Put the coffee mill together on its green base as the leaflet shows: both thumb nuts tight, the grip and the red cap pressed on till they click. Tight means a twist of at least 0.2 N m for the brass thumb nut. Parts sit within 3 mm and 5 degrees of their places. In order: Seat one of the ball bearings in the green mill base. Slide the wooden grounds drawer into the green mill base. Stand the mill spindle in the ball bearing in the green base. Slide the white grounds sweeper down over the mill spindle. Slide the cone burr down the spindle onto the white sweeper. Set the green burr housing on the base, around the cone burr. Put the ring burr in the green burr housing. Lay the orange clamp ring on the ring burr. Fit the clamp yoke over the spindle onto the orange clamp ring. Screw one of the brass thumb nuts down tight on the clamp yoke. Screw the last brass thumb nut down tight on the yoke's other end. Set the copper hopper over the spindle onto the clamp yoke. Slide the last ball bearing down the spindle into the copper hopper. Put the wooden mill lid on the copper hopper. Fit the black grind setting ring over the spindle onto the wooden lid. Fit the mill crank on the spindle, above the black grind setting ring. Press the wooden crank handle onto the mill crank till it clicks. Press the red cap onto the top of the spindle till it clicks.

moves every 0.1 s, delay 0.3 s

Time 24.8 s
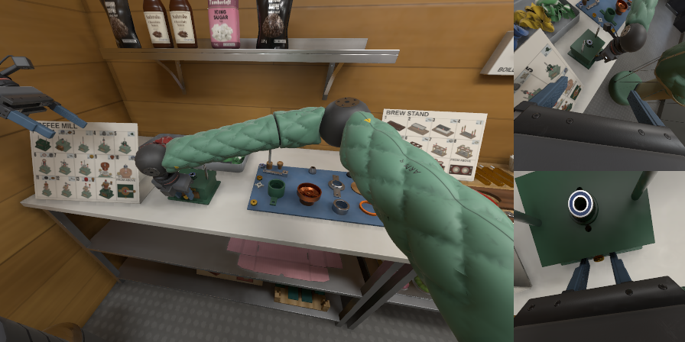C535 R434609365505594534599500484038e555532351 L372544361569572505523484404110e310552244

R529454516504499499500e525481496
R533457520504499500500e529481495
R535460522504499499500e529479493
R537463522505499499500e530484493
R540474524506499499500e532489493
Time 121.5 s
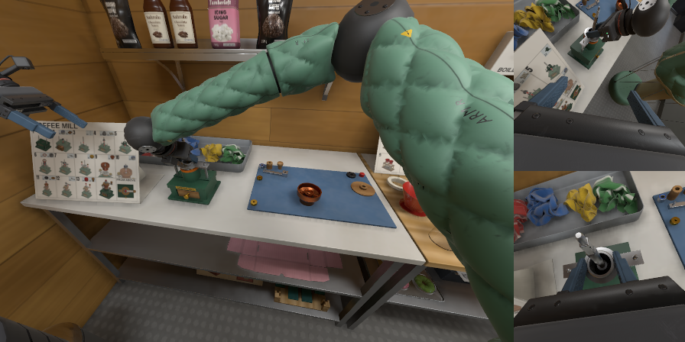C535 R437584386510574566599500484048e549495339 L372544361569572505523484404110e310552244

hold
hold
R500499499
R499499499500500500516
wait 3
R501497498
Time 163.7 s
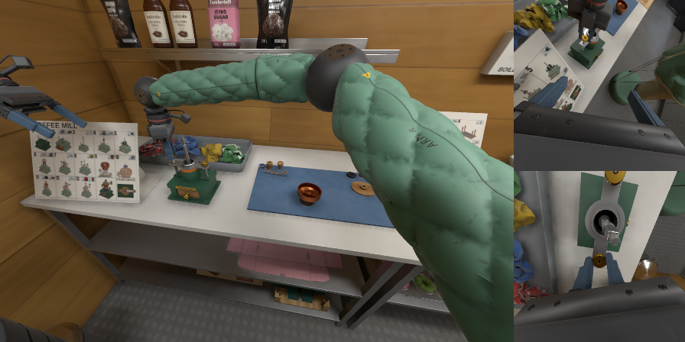C535 R422581386500600500524500403023e541511344 L372544361569572505523484404110e310552244

R501499498500500499500
R501499498499500495500
R500499497498504491500
R500499497499521493500
R500499497502539497500
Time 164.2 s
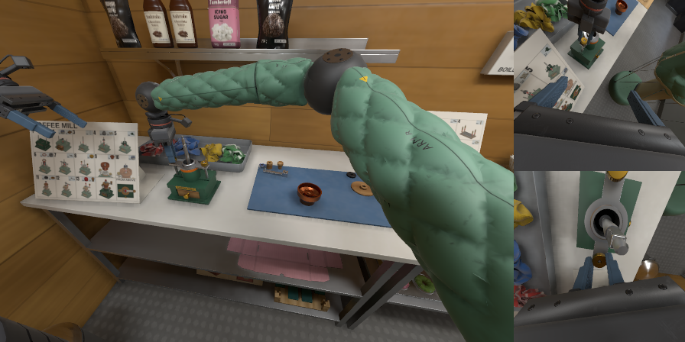C535 R422583386501600500524500403023e539511344 L372544361569572505523484404110e310552244

R501499498504548499500
R501499498505550499500e484490493
R500499498506551498500
R500499498506550498500
R500499498506550498500
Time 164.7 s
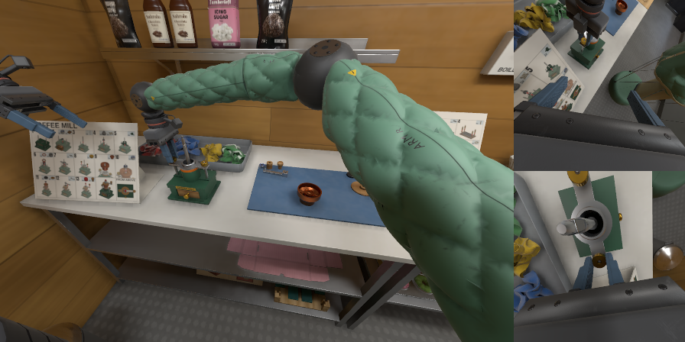C535 R422583386509600497467501406023e533506341 L372544361569572505523484404110e310552244

R501499498506551498500
R501499498506550498500e480488489
R501498498506550498500
R501498498505550497500e482497493
R501498498505550497500e486505498
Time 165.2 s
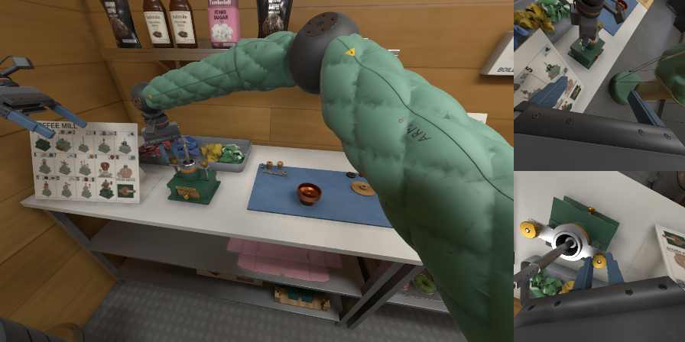C535 R421584386508600498405507471024e530497336 L372544361569572505523484404110e310552244

R501498498504549498500e489508501
R501498498504550498500e490509501
R502498498505551498500e490509502
R502498498505550498500e491509502
R502498498504550499500e491510503
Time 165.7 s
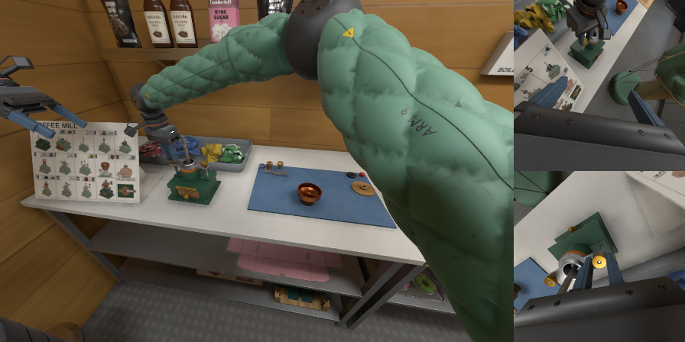C535 R421584386509600498426508566024e528494333 L372544361569572505523484404110e310552244

R502498498504547499500e491510502
R502498498502530499500
hold
hold
R502498498500500500500
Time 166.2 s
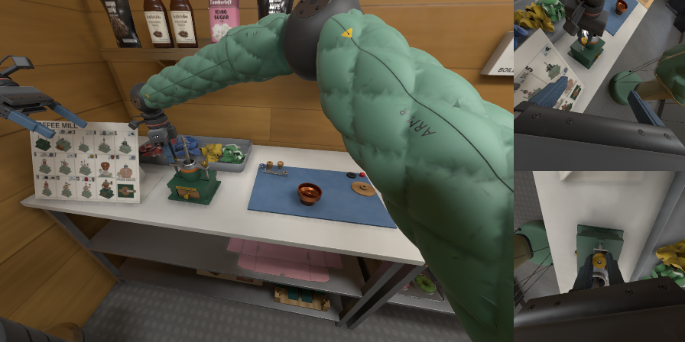C535 R421584386509600498495502600023e527494333 L372544361569572505523484404110e310552244

hold
hold
R502498498500499499515
R502498498500499500511
hold
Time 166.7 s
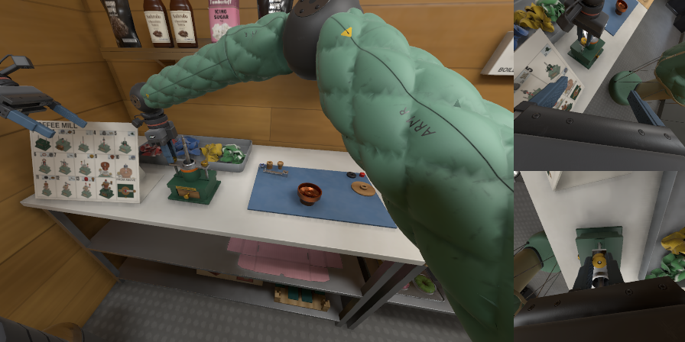C535 R421584386509600498499502600023e527494333 L372544361569572505523484404110e310552244

hold
R501498499500496499500
R501498499498478500500
R501498499496458501500
R502499499495448501500
R501499499495446501500
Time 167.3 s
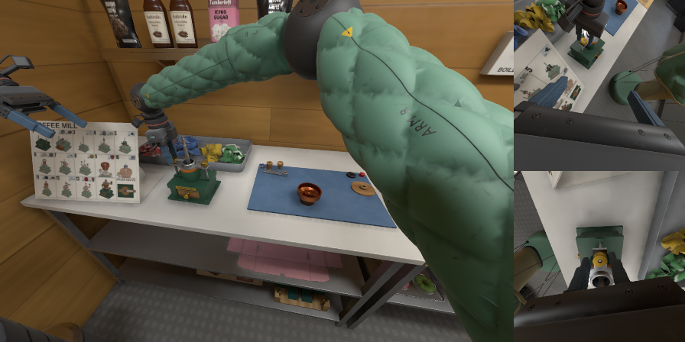C535 R421584386510600499492502600034e528495334 L372544361569572505523484404110e310552244

R500498498495446501500
R500498498495445501500
R501499499495446501500
R502499499495447501500
R501498499495446501500
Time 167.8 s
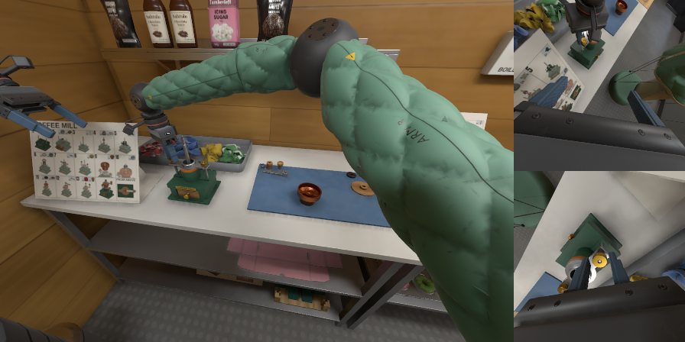C535 R421583386510600498414509551034e533504340 L372544361569572505523484404110e310552244

R500499498495446501500
R500499498495447501500
R501498499495447501500
R501498499495446501500
R501499499495447501500
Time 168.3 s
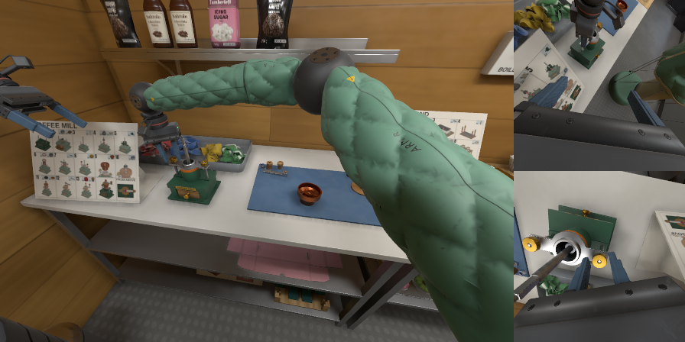C535 R421584386510600498411508455034e535514344 L372544361569572505523484404110e310552244

R501499499495446501500
R501498499495446501500
R501498498495445501500
R501499498495447501500e493514502
R501499499495447501500
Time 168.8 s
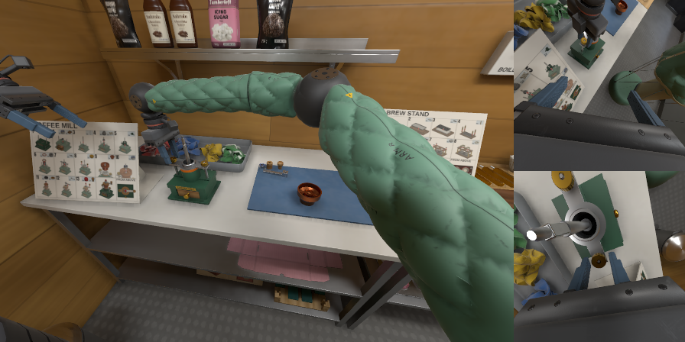C535 R421583386510600499490500400034e537521346 L372544361569572505523484404110e310552244

R501498499495447501500
R501498499494446501500
R501498499494446501500
R501499499495447501500
R501499498495446501500
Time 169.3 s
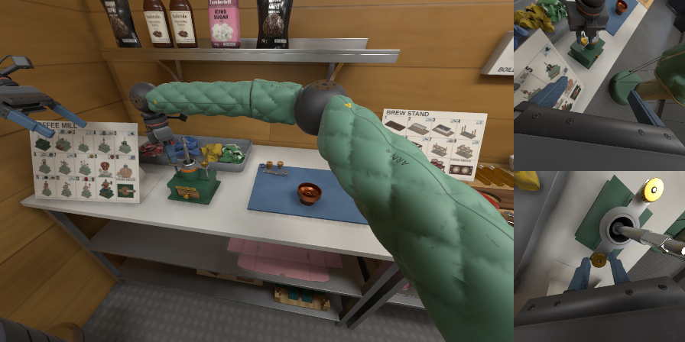C535 R421583386509600499578492438034e538526348 L372544361569572505523484404110e310552244

R501498498495446501500
R500498499495447501500
R500499499495446501500
R501499499496451501500
R501498499497468501500
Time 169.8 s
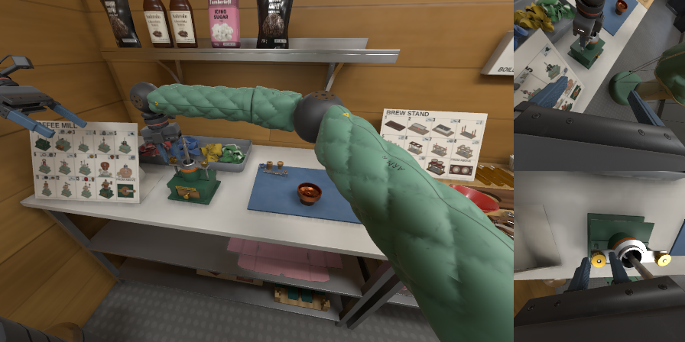C535 R422583386509600498594492533034e538531349 L372544361569572505523484404110e310552244

R501498498499487500500
R501498498
R501498498500500500478
R501498499
hold
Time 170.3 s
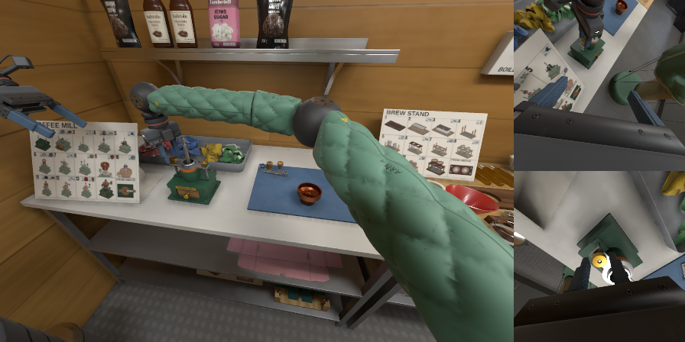C535 R421584386510600498560495580034e538533349 L372544361569572505523484404110e310552244

hold
R500498498501504500500
R500498498502523500500
R500498498504543499500
R500498499506553499500
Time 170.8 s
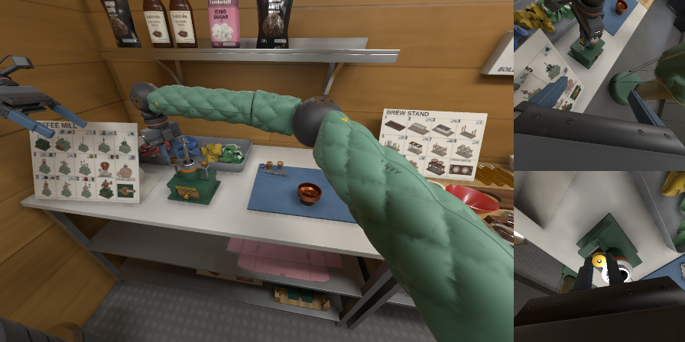C535 R422583386510600498561496579023e538533349 L372544361569572505523484404110e310552244

R501498499506554498500
R501498499506556498500e490492497
R501498499506555498500
R501498499506555497500
R501498499505555498500
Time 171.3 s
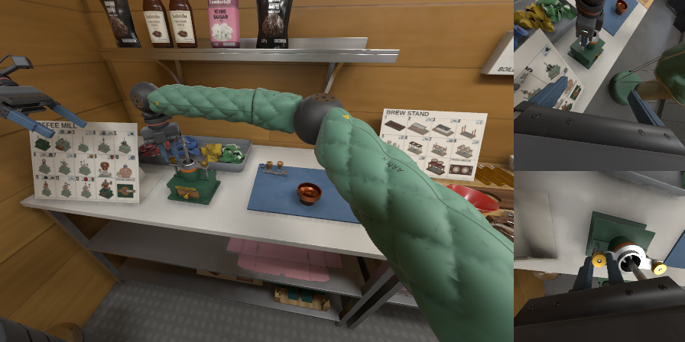C535 R421583386508600498599492509024e538530349 L372544361569572505523484404110e310552243

R501498499505555498500
R502498499505554498500
R502498498505555498500
R502498498505555499500
R502498498506555499500
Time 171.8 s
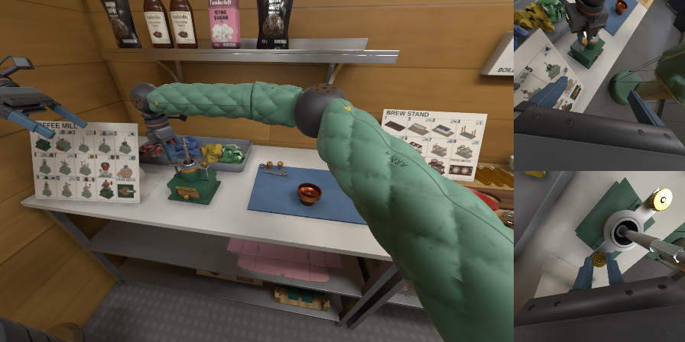C535 R421584386509600498559493420024e537525347 L372545361569572505523484404110e310552243

R502498498506555499500e489489495
R502498498505554498500
R502497497505556498500
R502497497506556498500
R502497497506556498500
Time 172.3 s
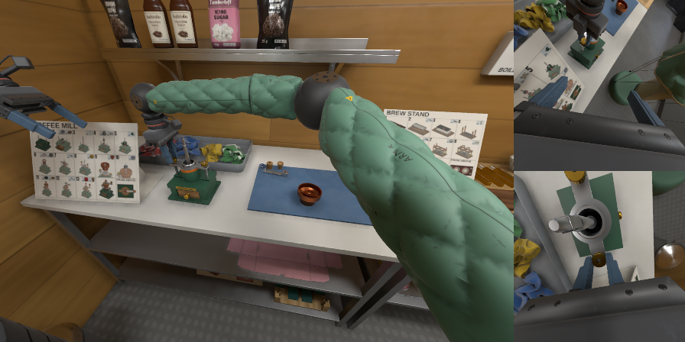C535 R421584386509600498464501407023e537518345 L372545360569572505523484404110e310552243

R502497497506555498500
R502497497505554497500
R502497497505554497500
R501497497505555497500
R501497497505555497500
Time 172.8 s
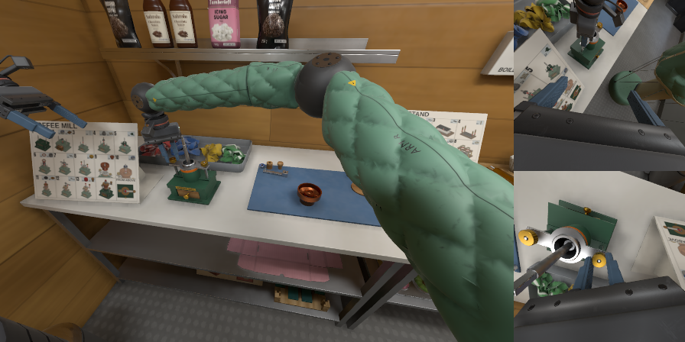C535 R421584386508600498401508493024e536510343 L372544360569572505523484404110e310552243

R501497497505555497500e479487489
R501497497504554498500
R501497497504554498500
R501497497505555499500
R501497497505552499500
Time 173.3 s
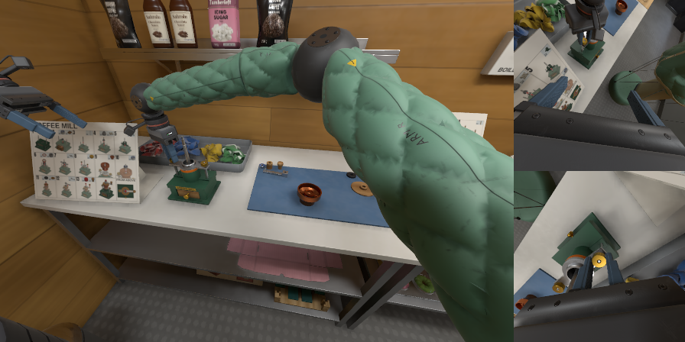C535 R421584386509600499434507575024e531501338 L372544360569572505523484404110e310552243

R501497497503532499500
R501497498501513499500
hold
hold
R501497498500499500515
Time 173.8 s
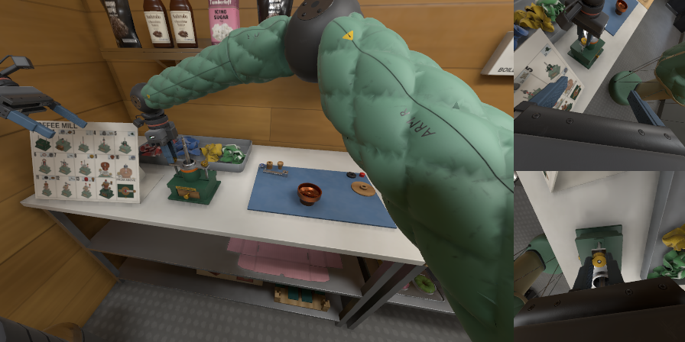C535 R422584386510600498507501600023e528494333 L372544361569572505523484404110e310552243

R501497498500499500511
hold
hold
R501499499500496500500
R501499499498478500500
R501499499496457501500
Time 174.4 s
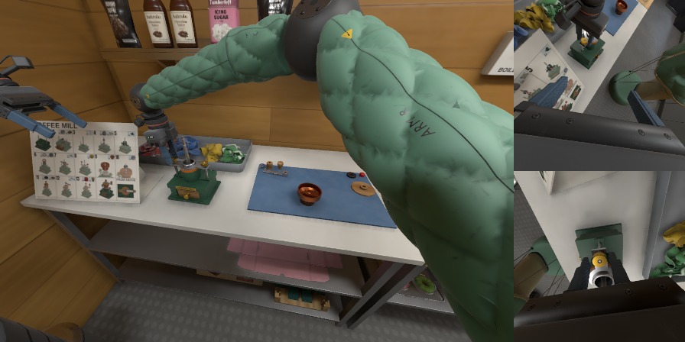C535 R422584386510600498507501600034e528494334 L372544361569572505523484404110e310552244

R501499499495447501500
R501499499495444501500
R500498498495445501500
R501498498495446501500
R501498499495445501500
